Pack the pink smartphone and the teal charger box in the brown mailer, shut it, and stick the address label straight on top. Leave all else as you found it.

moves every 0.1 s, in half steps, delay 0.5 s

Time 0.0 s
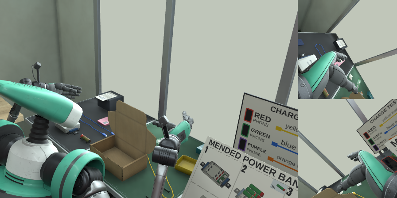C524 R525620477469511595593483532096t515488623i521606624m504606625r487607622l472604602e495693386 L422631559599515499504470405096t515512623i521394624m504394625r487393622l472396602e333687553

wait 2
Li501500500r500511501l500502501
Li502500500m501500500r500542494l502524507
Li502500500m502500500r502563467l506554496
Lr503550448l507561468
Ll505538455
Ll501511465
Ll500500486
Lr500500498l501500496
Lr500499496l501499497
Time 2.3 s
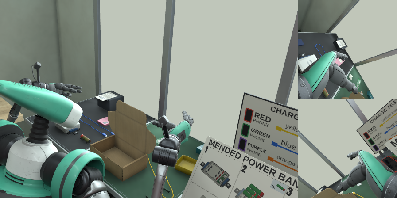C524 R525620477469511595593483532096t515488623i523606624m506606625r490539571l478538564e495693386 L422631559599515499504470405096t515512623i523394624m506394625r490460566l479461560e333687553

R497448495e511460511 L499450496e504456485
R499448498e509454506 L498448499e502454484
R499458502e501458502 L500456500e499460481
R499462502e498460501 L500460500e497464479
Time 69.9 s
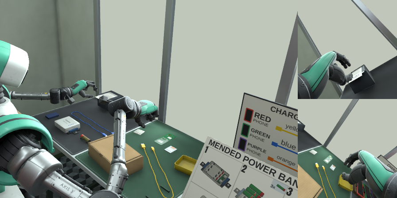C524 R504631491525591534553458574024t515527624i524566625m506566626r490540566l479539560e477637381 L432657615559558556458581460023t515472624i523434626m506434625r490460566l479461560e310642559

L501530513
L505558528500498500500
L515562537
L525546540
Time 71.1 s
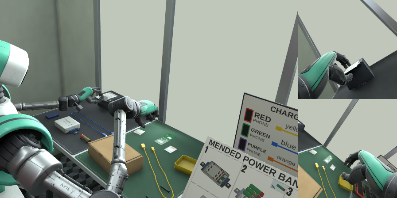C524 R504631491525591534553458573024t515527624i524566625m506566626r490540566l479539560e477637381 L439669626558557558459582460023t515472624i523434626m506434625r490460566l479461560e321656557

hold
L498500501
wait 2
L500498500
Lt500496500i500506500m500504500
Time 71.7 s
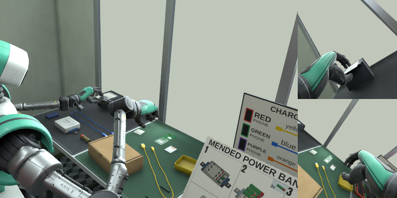C524 R504631491525591534553458574024t515527624i524566625m506566626r490540566l479539560e477637381 L439669627558557558459582460023t515472624i523434626m506434625r490460566l479461560e322656557

hold
Lt500496500i500506499m500505500
Lt500497500i500506499m500505500
Lt500497500i500505500m500505500
Lt500497500m500505500
Lt500497500i500504500m500505500
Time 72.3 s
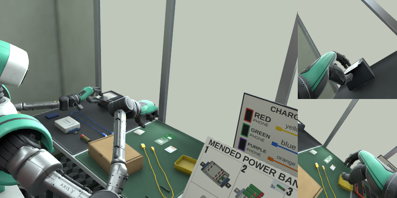C524 R504631491525591534553458574024t515527624i524566625m506566626r490540566l479539560e477637381 L438669627558557558459582460022t515472624i523435626m506434625r490460566l479461560e322656557

Lt500497500i500505500m500505500
Lt500496500i500505500m500505500
Lt500496500i500501500m500504500
Lt500495500m500501500
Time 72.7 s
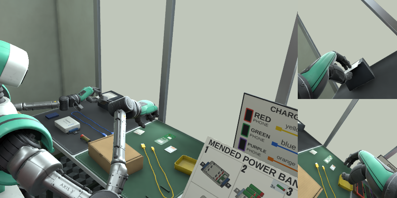C524 R504631491525591534553458574024t515527624i524566625m506566626r490540566l479539560e477637381 L438669627558557558459582460010t515467624i523443625m506441625r490460566l479461560e322656557

Lt500495499i499504499m500502499
Lt501490497i499507498m500505497r500500498l500500498
Lt502486494i498509496m499508495r500500497l501500497
Li498508497
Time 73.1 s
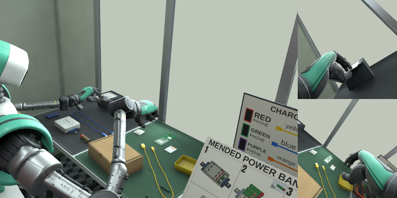C524 R504631491525591534553458573024t515527624i524566625m506566626r490540566l479539560e477637381 L438669627558557558459582460003t515465624i524447626m506447626r490460566l479461560e322656557

Lt501486495r500500497l501499497
Lr500500497
Lm500507497l500500498
Lr500500497l500500498
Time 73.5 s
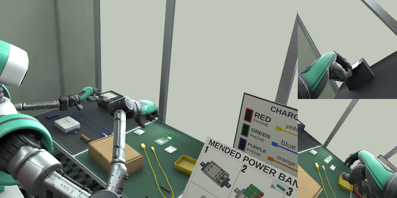C524 R504631491525591534553458573024t515527624i524566625m506566626r490540566l479539560e477637381 L438669626558557558459582460001t515464625i524448626m506447626r490460565l478461559e322656557

L502496501l500500498
L503484503
L505468505r499499498l500499498
L508454508
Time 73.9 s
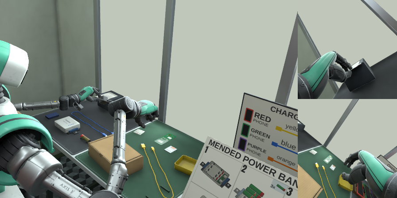C524 R504631491525591534553458573024t515527624i524566625m506566626r490540566l479539560e477637381 L439669627559557558460582460000t515462624i524449626m506448625r490460561l479460555e322656557

L510438509e504460526
L511426511t501490496i498507497r500499499l500499499
L511416505
L508408494498502501500
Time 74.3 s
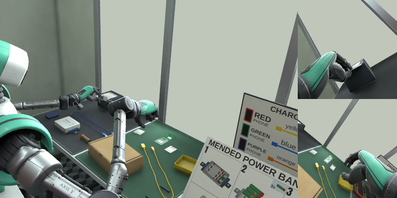C524 R504631491525591534553458574024t515527624i524566625m506566626r490540566l479539560e477637381 L439667627558557558460582460000t515461624i524449626m506449625r491460559l479460553e322655557

L505420466497506503500t502489496r500498499
L505442433497510505500
L506460408496514507500
L506466400494516509500
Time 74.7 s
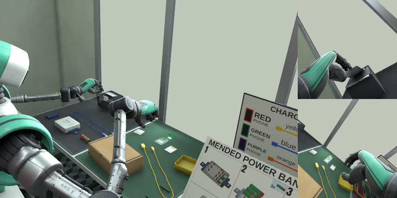C524 R504631491525591534553458573024t515527624i524566625m506566626r490540566l479539560e477637381 L441653629558557558459582460000t515461624i523450625m506450624r490459557l478458551e323646563

L506468400494516509500
L508470401494514507500e487470501
L508468401494514507500
L506466400494516509500
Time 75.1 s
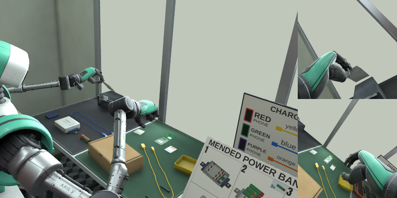C524 R504631491525591534553458574024t515527624i524566625m506566626r490540566l479539560e477637381 L443639619559560554455580460000t515461623i523450625m506450624r490457556l478458551e319636565

L506472408494514509500
L504476421494512507500
L505482443495510505500
L503490474
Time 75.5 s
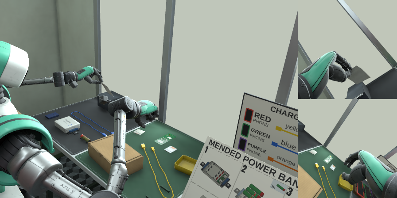C524 R504631491525591534553458574024t515527624i524566625m506566626r490540566l479539560e477637381 L444633600561565546447576462000t515461623i523450625m506450624r490457556l478458551e317631565

hold
hold
hold
hold
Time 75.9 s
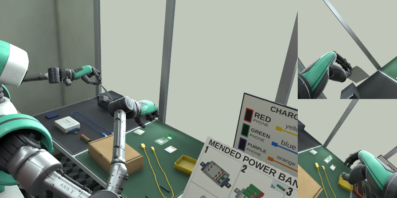C524 R504631491525591534553458574024t515527624i524566625m506566626r490540566l479539560e477637381 L445627580561570537440571465000t515461623i523450625m506450624r490457556l478458551e317629566

B498498500
B492492499
L499498498 B483484497
B475476496
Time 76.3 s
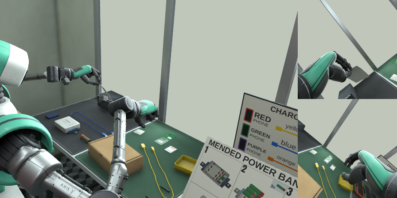C524 R504631491525591534553458574024t515527624i524566625m506566626r490540566l479539560e477637381 L445626577561571535438570465000t515461623i523450625m506450624r490457556l478458551e318629566

B470471496
B468469496
B469471495
B474476496
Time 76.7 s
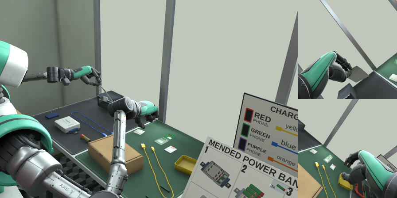C524 R504631487525591534553458574024t515527624i524566625m506566626r490540566l479539560e476637375 L445627573561571534438570465000t515461623i523450625m506450624r490457556l478458551e318629561

B482483498
L500502506500500500500 B491491499
hold
hold
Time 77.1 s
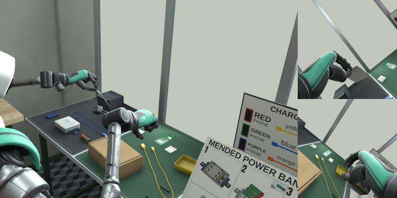C524 R502631467525590534554457573024t515527624i524566625m506566626r490540566l479539560e474637361 L444626554562571534438571466000t515461623i523450625m506450624r490457556l478458551e317629548

hold
L499498498
hold
hold
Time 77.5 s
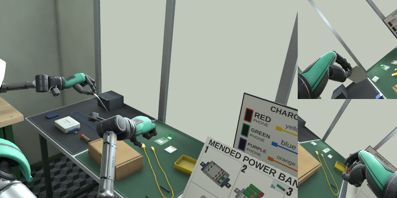C524 R501631458526590534554457572024t515527624i524566625m506566626r490540566l479539560e472637349 L444625545562571534438571467000t515461623i523450625m506450624r490457556l478458551e317629538

hold
R501510513502488499500t500501500i500499500 L514510477501498498500
R500520525506476500500t500502500m500499499 L526518447503494495500
R501528529506470500500t500504500i499498500m500497499 L538524427504492493500
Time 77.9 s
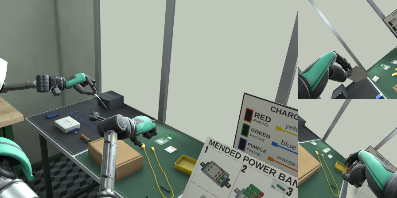C524 R501631458525591534555458572024t515527624i524566625m506566626r490540566l479539560e472637349 L444626546562571534438571467000t515461623i523450625m506450624r490457556l478458551e317629538

R500528531509468498500t500501500i500498500m500498500 L542528420504492493500
R499528535509466498500t500503499i500498499m500498499 L542530418504492493500
R499528535509466498500t501510497i499494498m500495498r500500497l500500497 L540528418506490493500e593560483
R499528535509468498500t500501500i500499500m500499500r499500500l501500500 L540528418506490493500e595554476
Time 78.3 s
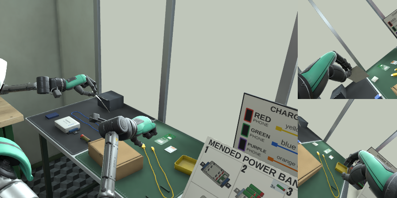C524 R501633461523590537548456576023t515528624i524566625m506566625r490540566l479539560e471638348 L447628541563569535439572466000t515461623i523450625m506450624r490457556l478458551e321633538

R500530533509468498500t500506499i500497500m500497500r500500498l500500499 L542528418506492493500e594552467
R499530535509466498500t499495502i501503501m500502501r500500502l500500502 L542530418503492495500e589550459
R501528535509466498500t500505499i500498499m500497499r500500499l500500499 L541528422504492493500e585542454
R501528535509468498500t499497501i500501501m500501501r500500501l500500501 L537524429504492493500e572534455
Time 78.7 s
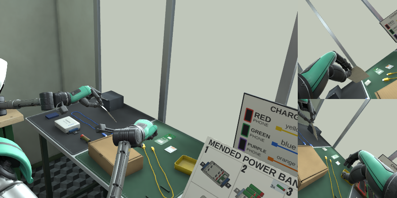C524 R501639469513587547527451583014t516533623i523562624m506562624r490540565l478539559e471642351 L455634524564565542446576465000t515461623i523450625m506450624r490457556l478458551e340647536

R499528535509468498500t500503499i500499500m500498500l501500500 L530520442503494495500e558526461
R500524533507470498500t500497501i500501501m500501501 L515512467
R499522529507474498500t500503500i500499500m500498500
R498512516504484499500t501510497i499495498m499495498r500501498l500500498
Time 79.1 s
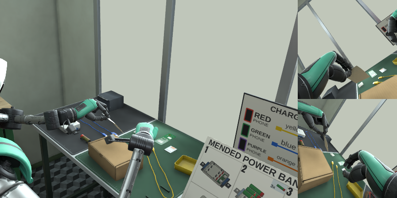C524 R500644476503585553509447584012t515534623i524562625m507561624r490540565l478539559e471646355 L463639509564561547451580464000t515461623i523451625m506450624r490457556l478458551e355656531

Rt500498501i500499500m500501500r500500501l500500501 L500498500
Ri500501501r500500501l500500501 L501498498
hold
R500500500m500501501
